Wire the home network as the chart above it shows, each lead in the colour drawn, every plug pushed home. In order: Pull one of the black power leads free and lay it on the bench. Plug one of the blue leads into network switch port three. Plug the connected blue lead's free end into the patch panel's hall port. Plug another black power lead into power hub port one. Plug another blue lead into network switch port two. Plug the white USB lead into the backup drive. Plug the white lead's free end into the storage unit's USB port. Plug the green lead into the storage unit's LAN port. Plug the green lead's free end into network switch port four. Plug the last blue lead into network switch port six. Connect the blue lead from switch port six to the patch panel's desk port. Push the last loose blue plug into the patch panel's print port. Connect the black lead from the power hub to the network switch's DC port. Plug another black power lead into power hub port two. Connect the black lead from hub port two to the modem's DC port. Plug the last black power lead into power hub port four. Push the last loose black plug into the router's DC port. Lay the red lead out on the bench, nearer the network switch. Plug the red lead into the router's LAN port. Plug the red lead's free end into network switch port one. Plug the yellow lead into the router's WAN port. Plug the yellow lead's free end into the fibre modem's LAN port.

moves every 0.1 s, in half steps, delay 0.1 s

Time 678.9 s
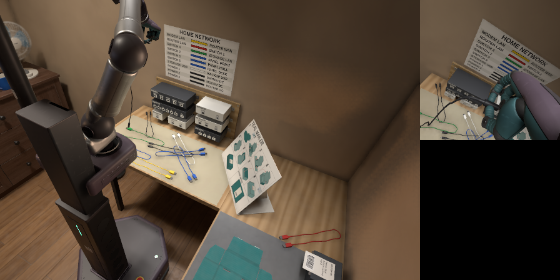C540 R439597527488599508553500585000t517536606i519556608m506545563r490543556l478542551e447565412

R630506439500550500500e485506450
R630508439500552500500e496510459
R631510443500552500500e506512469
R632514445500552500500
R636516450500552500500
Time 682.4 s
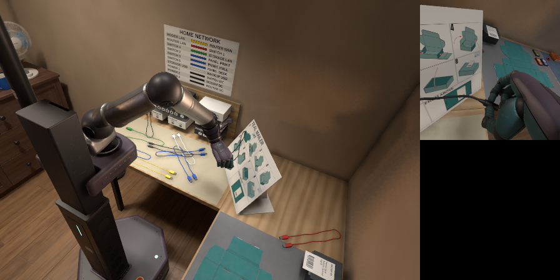C540 R530703442511599508555500417000t517536606i519556608m506545563r490543556l478542551e473588409

R419618493e545562508
R417616497e547572511
R420618497e549582515
R426622498e550594516
R440624498e550606519
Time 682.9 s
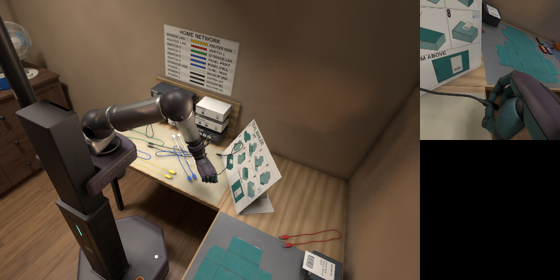C540 R514727441511599508555500417000t517536606i519556608m506545563r490543556l478542551e482603411

R457624498e545610520
R474610498e535602519
R487590499e525584519
R494556499e514554510
R497528499
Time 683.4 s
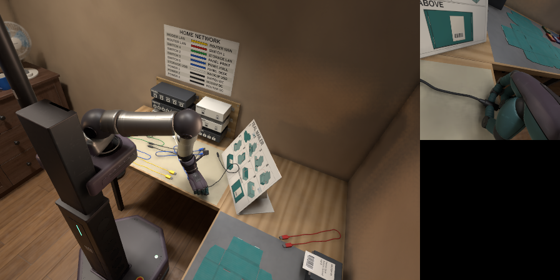C540 R509749441511599508555500417000t517536606i519556608m506545563r490543556l478542551e489622414

hold
hold
hold
Rt502512494i502488493
Rt501504498i501495498
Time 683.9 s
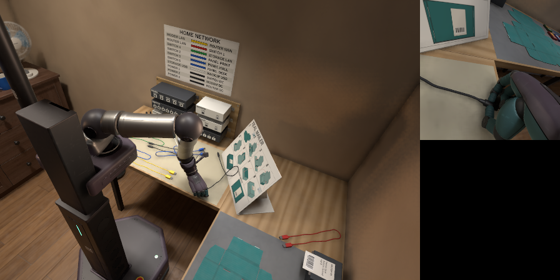C540 R509750441511599508555500417000t517536606i519556608m506545563r490543556l478542551e489623414

Rt500499500i500501500
Rt500497500i500503500
Rt500495500i500504499
Rt500492501i499508499m500499505r500498504l500499501
Rt500495501m500498507l501498505
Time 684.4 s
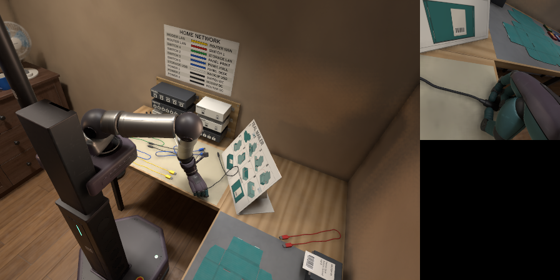C540 R509750441511599508555500417009t517529606i519561608m506545564r490542557l478541551e489623414

Rt500499500i499504500m500498508r500498507l500499504
Rm500500506r500500504l500499503
Rr500500502l500500502
Rt500501500m500500502r500500502
Rl501500502
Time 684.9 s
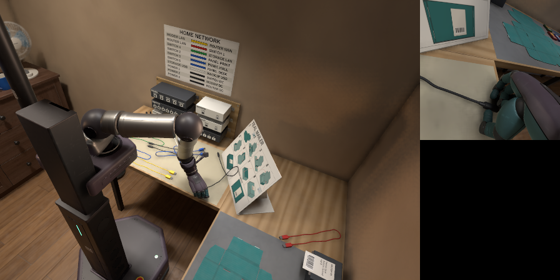C540 R509750441511599508555500417011t517528606i518565608m506544573r490541563l478540557e489623414

Rm500500501r500500502
Rr500500502l500500502
R498494501
R498482501
R499464498
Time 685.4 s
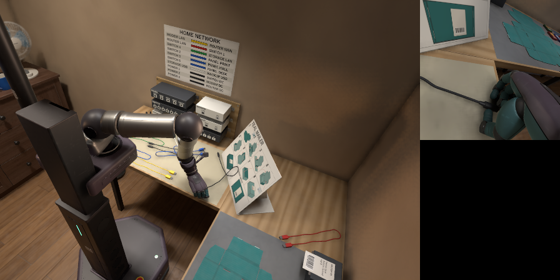C540 R509749441511599508555500417011t517529606i518565608m506543574r490541566l478540559e489622414

R497440495
R493426490e477432482
R488424479e472428473
R484434470e471438469
R485456474
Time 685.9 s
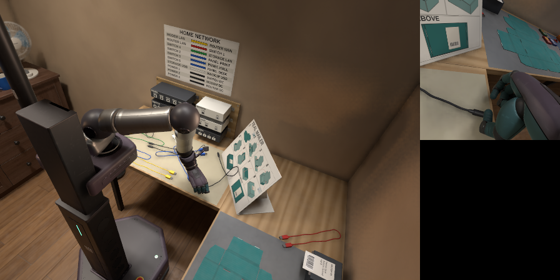C540 R508736438511599508555500417011t517529606i518565608m506543574r490541566l478540559e485610411

R490478485
hold
R499498498
hold
hold
Rt500500501i499501502
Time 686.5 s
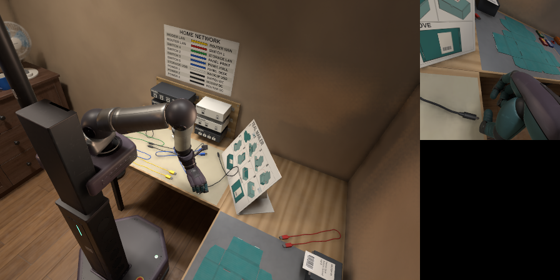C540 R507733436511599508555500417011t517529606i518565608m506543574r490541566l478540559e484607409

Rt501493509i498509511
Rt501479517i497524517
Rt500467515i498532513
Rt498468507i500525505
Rt498481500i501515498
Rt498491498
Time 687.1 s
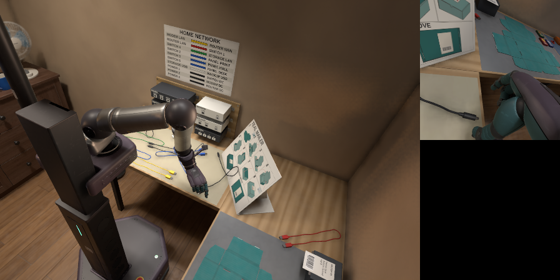C540 R507733436511599508555500417065t517493624i515602625m506544574r490541566l478540559e484607409

hold
hold
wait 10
R498498504t500502501i500499500
R497496524498492501500t500518502i500489501
R499494547496482505500t500517502i500490500
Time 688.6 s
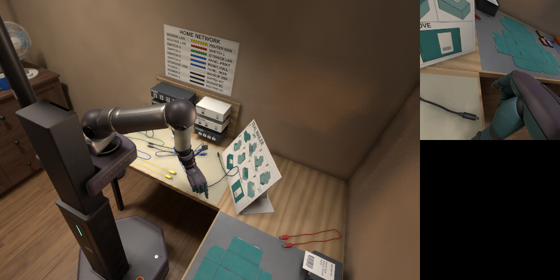C540 R507733436511599508555500417067t515489623i515599626m506544574r490541566l478540559e484607410

R501494560493470507500i500493499
R501494560490460510500t500509499i500493499
R499494554490454510500t500510500i500490500e502492535
R500494549488452511500t500511500i500489500e501490529
R500494546488452511500t500511500i500489500
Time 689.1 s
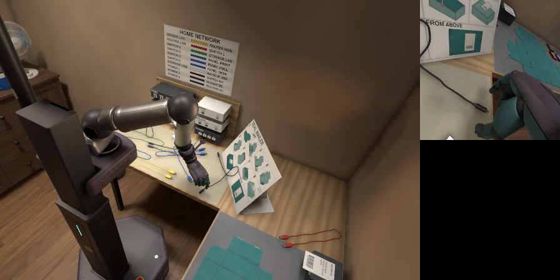C540 R507732447504600504573500432036t515512625i515582626m506544574r490541566l478540559e485606418

R500494546487452509500t500509500i500488500
R500494546486452507500t500508500i500489500
R499494547486452507500t500508500i500494500
R499496547485452506500t500504500i500497500
R498496546485452506500t500502499i500496499e500494534
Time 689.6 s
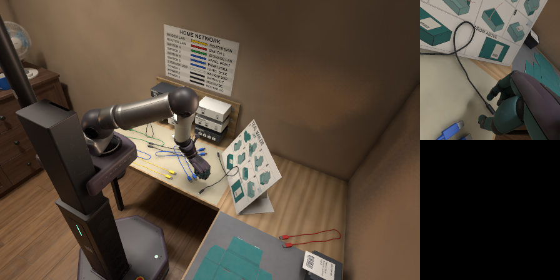C540 R507731457498600494592500460015t515525625i515568626m506544574r490541566l478540559e484603425

R496496547483452504500t500502500i500499500e500496534
R498494546483452504500
R496494547484452501500t500501500
R496496547484452501500
R496496547484452499500
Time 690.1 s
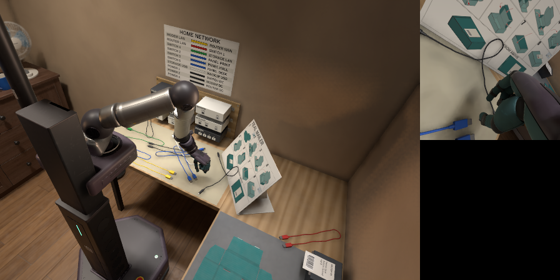C540 R507731466499598482600500493013t515527625i516567626m506544574r490541566l478540559e484602433

R496496547484452499500
R495494545483452497500e495496535
R495494545483452497500e496498532
R495496545484452494500
R495496545485452493500
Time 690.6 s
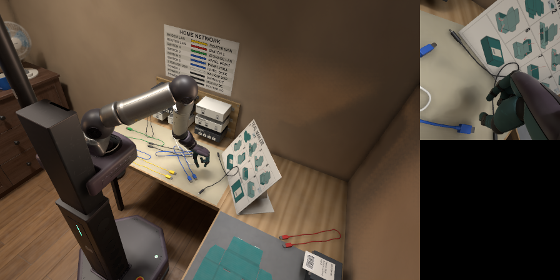C540 R506730475508596471596500527013t515527624i516567626m506544574r490541566l478540559e483601440

R492496545485452493500
R491496543485452493500
R491496543486452490500
R494496543486452490500e495502525
R492496542488452489500
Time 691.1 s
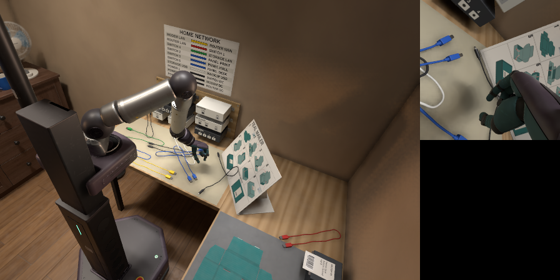C540 R506729484524591467582500558013t515527624i516567626m506544574r490541566l478540559e481601448

R492496542488452489500
R491496540489452488500
R492496542491450487500
R491496540491452487500
R493498539493452486500e503508508
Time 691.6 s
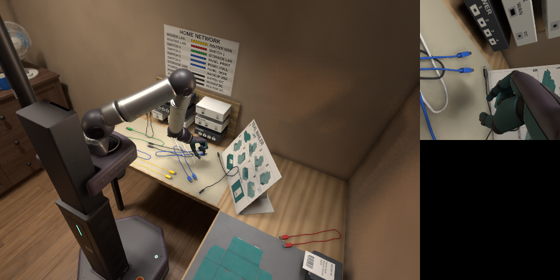C540 R505728493542586471557500582013t515527624i516567626m506544574r490541566l478540559e480601452

R493498539493452486500e503510505
R493498539494452485500e506512501
R493496539496452483500e504510499
R493496539496452483500e506512498
R493496536497450482500
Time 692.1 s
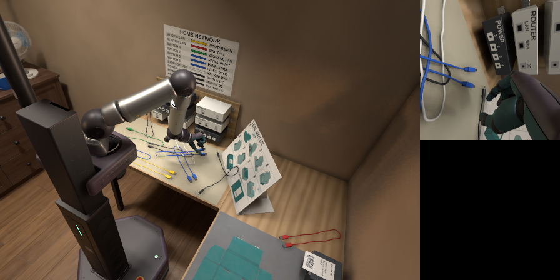C540 R505728501559579484527500596013t515527624i516567626m506544574r490541566l478540559e481603453

R495498535497452482500
R495498535500452483500
R495498538501452484500
R495500535501452484500
R495502535503452483500
